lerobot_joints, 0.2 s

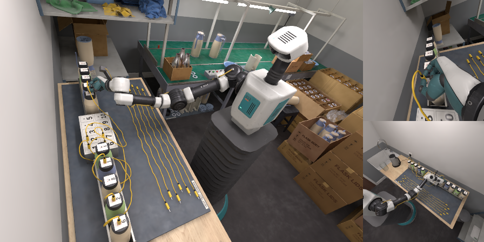R joints 51 20 51 -37 -64 127, 667 -562 228, 77 -29 -56, -38 -93 -5, 1, tips 16 36 106, 18 58 107, 7 46 62, -10 43 56, -22 42 50. Torso joints 427. Base. Camera 844 302 870, -54 -49 -68, -79 57 21
{"j1.pos": 51.2, "j2.pos": 19.7, "j3.pos": 50.9, "j4.pos": -36.6, "j5.pos": -64.4, "j6.pos": 126.6, "grip.pos": 1, "thumb_x.pos": 16.2, "thumb_y.pos": 35.8, "thumb_z.pos": 105.8, "index_x.pos": 18.4, "index_y.pos": 58.3, "index_z.pos": 107.2, "middle_x.pos": 6.6, "middle_y.pos": 45.6, "middle_z.pos": 62.1, "ring_x.pos": -10.2, "ring_y.pos": 43.3, "ring_z.pos": 55.6, "little_x.pos": -22.1, "little_y.pos": 41.8, "little_z.pos": 50.3, "t1.pos": 426.9, "forward.pos": 0.0, "left.pos": 0.0, "turn_left.pos": 0.0}

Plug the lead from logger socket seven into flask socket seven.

{"j1.pos": 50.9, "j2.pos": 19.7, "j3.pos": 50.4, "j4.pos": -36.8, "j5.pos": -63.9, "j6.pos": 127.2, "grip.pos": 0, "thumb_x.pos": 16.8, "thumb_y.pos": 40.7, "thumb_z.pos": 103.7, "index_x.pos": 19.3, "index_y.pos": 52.7, "index_z.pos": 104.1, "middle_x.pos": 6.7, "middle_y.pos": 45.7, "middle_z.pos": 62.1, "ring_x.pos": -10.4, "ring_y.pos": 42.6, "ring_z.pos": 55.8, "little_x.pos": -21.8, "little_y.pos": 41.8, "little_z.pos": 50.2, "t1.pos": 426.9, "forward.pos": 0.0, "left.pos": 0.2, "turn_left.pos": 0.0}
